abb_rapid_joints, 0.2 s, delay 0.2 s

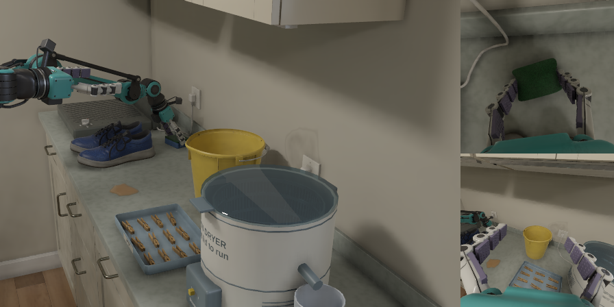R joints 58 -16 115 83 79 97, 428 -336 472, 93 36 -12, 35 -93 -11, 116. L joints 13 78 111 1 63 -2, 876 375 28, 45 9 -89, 20 -98 0, 81. Torso joints 235. Camera 134 -1599 787, 42 83 -36, 90 -44 3
T_ROB_R: MoveAbsJ [57.5,-16.5,114.9,83.4,78.7,97.4], vmax, fine, tool0;
T_ROB_R: g_MoveTo 116.0;
T_ROB_L: MoveAbsJ [13.5,78.0,111.0,1.4,62.9,-2.4], vmax, fine, tool0;
T_ROB_L: g_MoveTo 81.2;
Set_torso [234.8];

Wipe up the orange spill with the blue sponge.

T_ROB_R: MoveAbsJ [57.7,-16.6,114.8,83.4,78.9,97.3], vmax, fine, tool0;
T_ROB_L: MoveAbsJ [13.0,69.8,110.3,1.1,62.9,-1.9], vmax, fine, tool0;
T_ROB_L: g_MoveTo 79.0;
